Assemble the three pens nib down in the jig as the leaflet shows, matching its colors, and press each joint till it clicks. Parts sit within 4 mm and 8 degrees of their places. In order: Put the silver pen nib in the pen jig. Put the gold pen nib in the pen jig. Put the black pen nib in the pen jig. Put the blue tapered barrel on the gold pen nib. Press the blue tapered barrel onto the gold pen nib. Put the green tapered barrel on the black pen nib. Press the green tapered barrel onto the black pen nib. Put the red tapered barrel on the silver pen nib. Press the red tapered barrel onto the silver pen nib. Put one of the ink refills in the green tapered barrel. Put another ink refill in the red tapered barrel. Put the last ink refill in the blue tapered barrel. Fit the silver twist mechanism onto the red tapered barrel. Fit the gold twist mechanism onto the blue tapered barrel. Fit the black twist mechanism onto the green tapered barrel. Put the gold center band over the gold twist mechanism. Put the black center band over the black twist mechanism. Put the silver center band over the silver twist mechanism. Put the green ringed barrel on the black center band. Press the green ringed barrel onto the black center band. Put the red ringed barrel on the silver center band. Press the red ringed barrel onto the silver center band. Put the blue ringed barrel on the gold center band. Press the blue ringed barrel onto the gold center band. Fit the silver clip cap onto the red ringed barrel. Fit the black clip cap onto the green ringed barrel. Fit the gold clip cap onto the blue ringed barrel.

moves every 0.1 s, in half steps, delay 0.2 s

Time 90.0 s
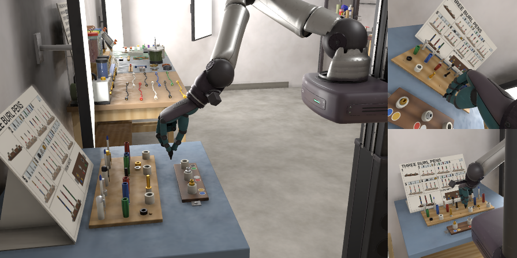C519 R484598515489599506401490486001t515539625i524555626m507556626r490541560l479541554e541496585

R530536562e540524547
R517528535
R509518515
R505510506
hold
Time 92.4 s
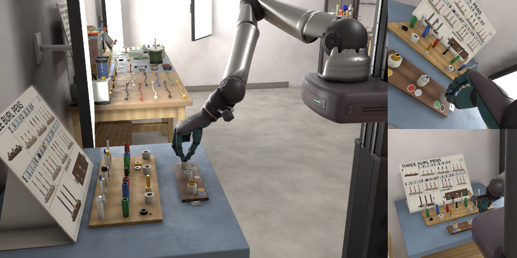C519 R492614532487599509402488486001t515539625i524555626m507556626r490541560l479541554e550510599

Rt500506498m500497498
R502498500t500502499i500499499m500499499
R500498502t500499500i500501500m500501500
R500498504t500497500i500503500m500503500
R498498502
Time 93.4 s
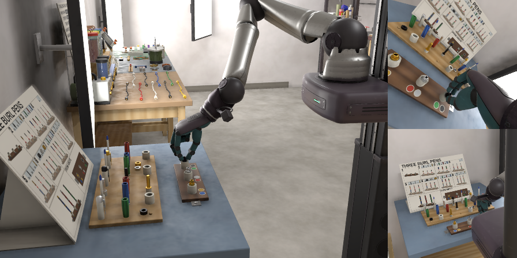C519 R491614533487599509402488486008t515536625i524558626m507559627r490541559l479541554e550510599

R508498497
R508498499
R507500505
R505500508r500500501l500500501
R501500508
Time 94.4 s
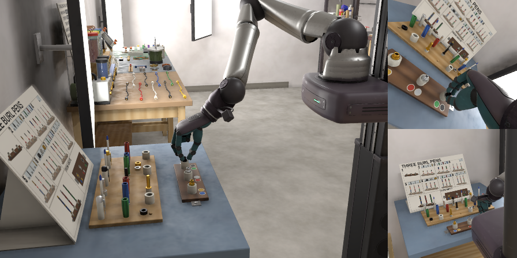C519 R492614533487599509402488486007t516536625i524557626m507558626r490541560l478541555e550510599

Rt500501500r500500502l500500501
Rm500499500r500499504l500500502
Rt499501499m500499499r500499505
Rr500499503l500500502
Rt500495500i500504500m500504500r500500502
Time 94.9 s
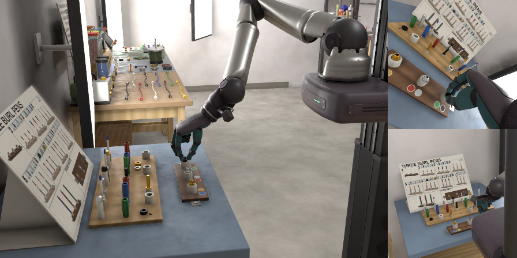C519 R492614532487599509402488486006t516536625i524557626m507558626r490541563l478541556e550510599

Rt500488500i500511500m500511500
Rl501500501
hold
Rl500499501
Rl500499501
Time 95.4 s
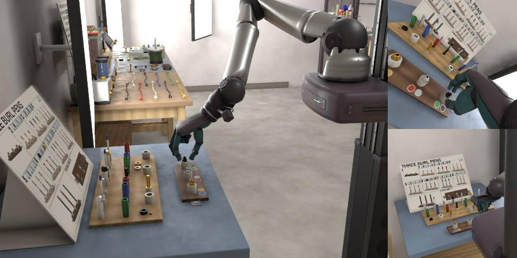C519 R492614532487599508402488486025t515527625i524567626m507567625r490540566l478541558e550510599

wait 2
R502498500
R502488500l501499501
R500474500
R492454501e512458495
R478442500
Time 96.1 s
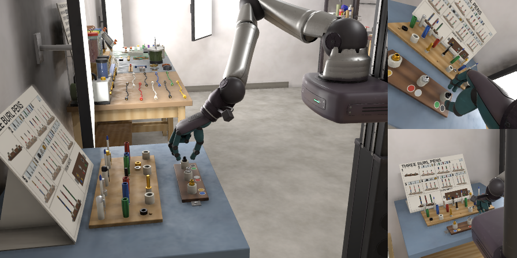C519 R492613532487599508402488486028t515525624i524568626m507568625r490540566l479539559e550509599

R444438503498500496500
R410440504495498494500e492428459
R380450507493500493500e477436446
R362460508491500493500e464452437
R354474509491500493500e449466426
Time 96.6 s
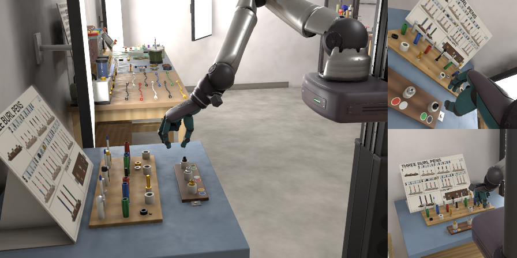C519 R483603533489599507401490486028t515525624i524568626m507568625r490540566l479539560e550499595

R352488509492500495500e439482421
R366504508494498497500e437502425
R388522506494500499500
R424544505496500498500
R458560504
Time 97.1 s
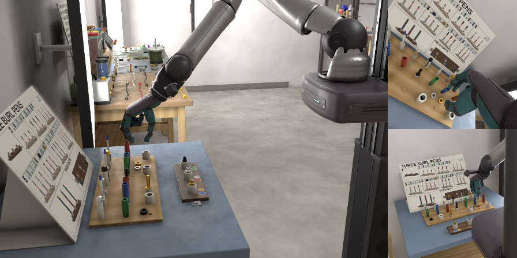C519 R458600535494600503401494486028t515525624i524568626m507568625r490540566l479539560e541492581

R482566502
R496562500
R500550500
R502538500e491546515
R502524502e495532512
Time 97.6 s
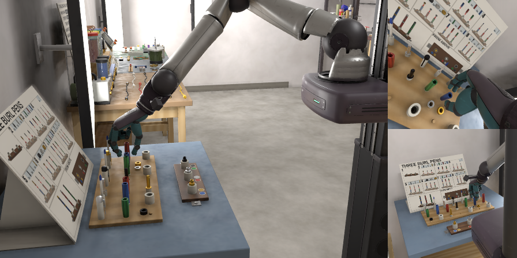C519 R448612535495600501401495486028t515525624i524568626m507568625r490540566l479539560e533501577

R502514502
hold
hold
hold
hold
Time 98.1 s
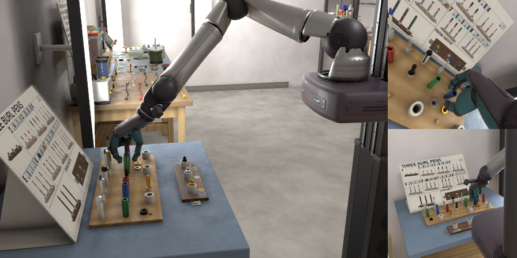C519 R448616536495600501401495486028t515525624i524568626m507568625r490540566l479539560e532507579

Rt500505500i500494500m500495500
R504498500
Rt500505500i500493500m500495500
R504498500t500505500i500493500m500495500
Rt500504500i500493500m500495500
Rt500504500i500493500m500495500
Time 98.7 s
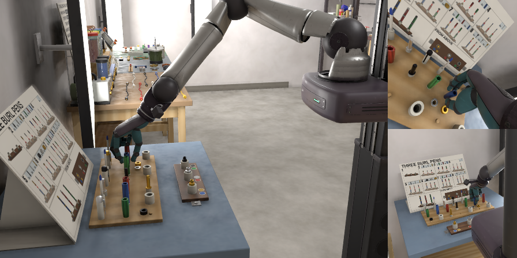C519 R448616536495600501401495486019t515529624i524562626m507563625r490540566l479539560e532507579

Rt500505500i500493499m500494500
Rt500503499i499497499m500498499
Rt501508497i498495498m499497498r500500499l500500499
Rt501514495i498494497m499494496r500500497l500500497
Rt501515495i498493497l501500497
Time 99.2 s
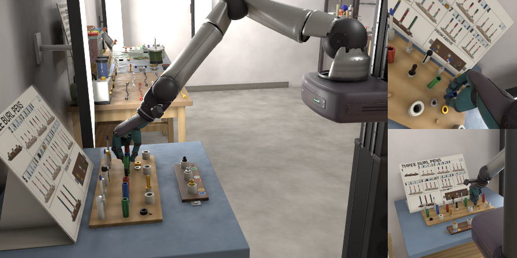C519 R448616535495600501401495486010t515532625i524556626m507558626r490540566l479539560e532507579

Ri498492497m500493497r500500497
Rr500500497l501501497
hold
Rm499492497r500500497
Rr500501497l500500498
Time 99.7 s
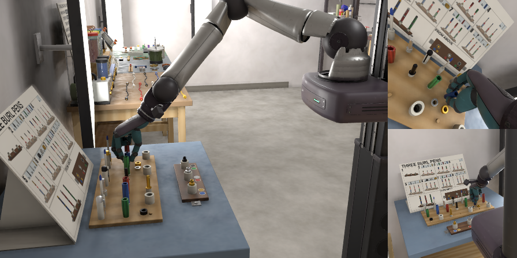C519 R448616535495600501401495486007t515535624i523554625m506558625r490540561l479539555e532507579

hold
Rr500501497l500500498
hold
hold
R502490500i499494498r499501499l500501499
R504480500
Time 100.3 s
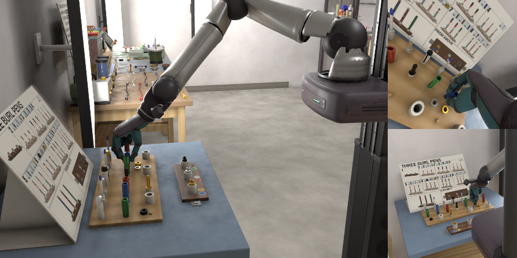C519 R448616535495600501401495486007t515534624i523554625m506558625r490541557l479540552e532507579

R504462500
R508446497t500513496r500502499l500501499
R522434482
R543432464e526442496
R569436442e528450503
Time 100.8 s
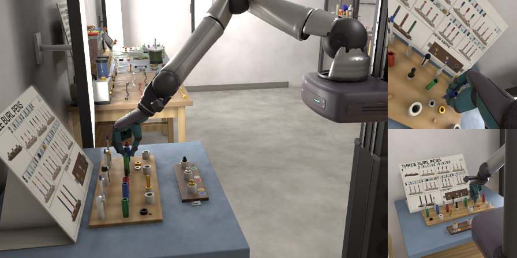C519 R448610535495600501401495486006t515535624i524553625m505558626r490543556l478541551e533503578

R592446424e527458506
R606458410e520466502
R614468404e512476497
R616478401e503484490
R618484401e492492483
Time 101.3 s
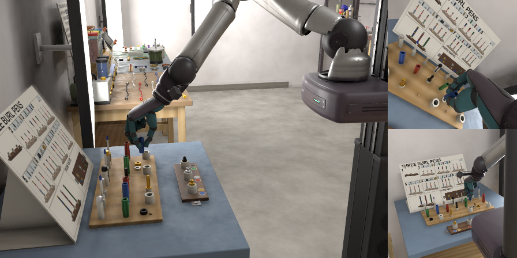C519 R463600522495600501401495486006t515535624i524553625m505558626r490543556l478542551e538493579

R618494401e482500474
R618500403e473508466
R610514410e462522459
R599524419t499513496m500491496e456534456
R573530439
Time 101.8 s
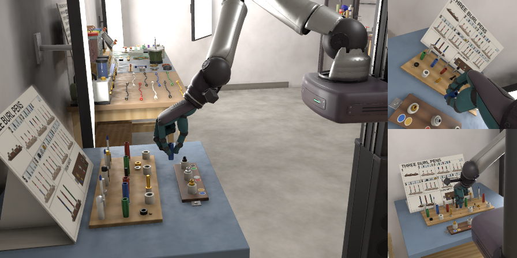C519 R485598503495600501401495486006t515535624i524553625m505558626r490543556l478542551e537491575

R547530462
R524522480
R511514493
hold
hold
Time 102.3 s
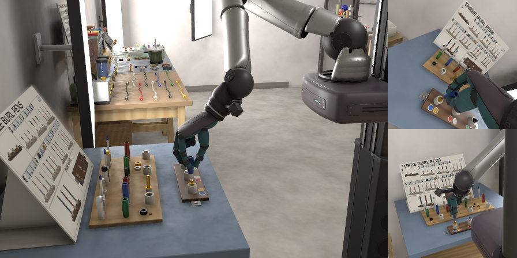C519 R496603493495600501401495486006t514535624i524553625m506558626r490543556l478542551e530497569

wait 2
R502498500
R502500500
R502506498504500500500
R502514496506500499500
R502518496508500499500t500513496i499497499m500491495
R502520496
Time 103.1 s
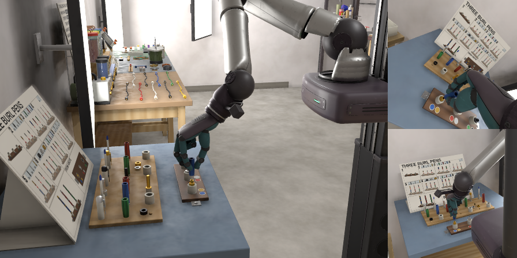C519 R497604493495600501401495486006t514535624i524553625m506558626r490543556l478542551e529498568

R502518498504500500500
R502518500
R502514500
R500512500
R500510502
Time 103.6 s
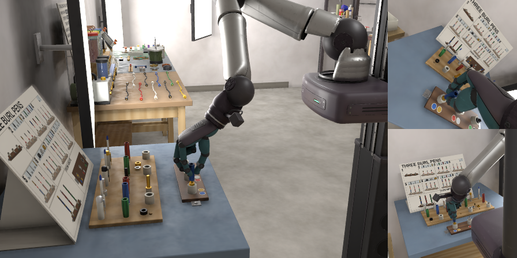C519 R497607492495600505401496486006t514535624i524553625m506558625r490543556l478542551e526501564

hold
hold
R502506502
hold
hold
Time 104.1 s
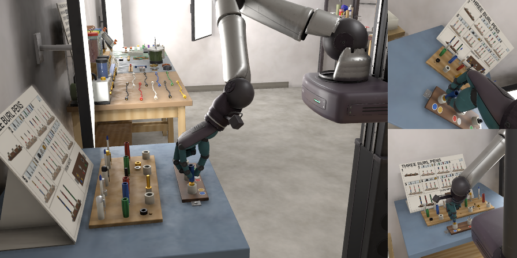C519 R497609492495600505401496486006t514535624i523553625m506558625r490543556l478542551e526501564

Rt500507498i500499499m500495498
Rt500499500i500501500m500499500
Rt500498500i500503500m500502500
Rt500496500i500505500m500504500
Rt500491500i502515500m500511500r500499502l500499501
Rt500490500i500514500m500511500r500496504l501498505
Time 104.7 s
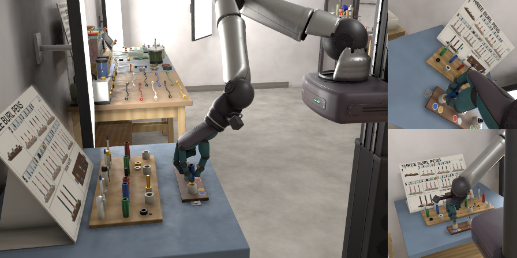C519 R497609492495600505401496486008t515533624i524553625m506559625r490543556l478542551e526502564

Rt500495500m500506500r500499505l500499504
Rm500501500r500499503l501498504
R502494502r500501505l500499504e503500506
R502484502l501499504e505494506
R502468502l500501503e513476507
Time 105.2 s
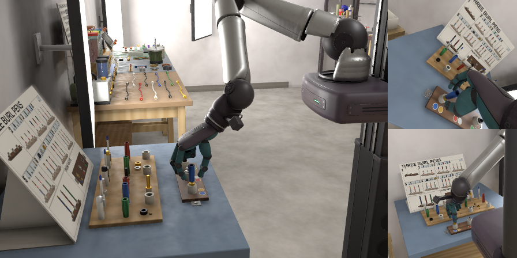C519 R497610492495600505401496486030t514524624i524569625m506569625r490541560l478540555e526502564

R502448500r500500502l501500502e519458506
R510442501e525452506
R520450502r500499501
R529466505r500499501
R531482507
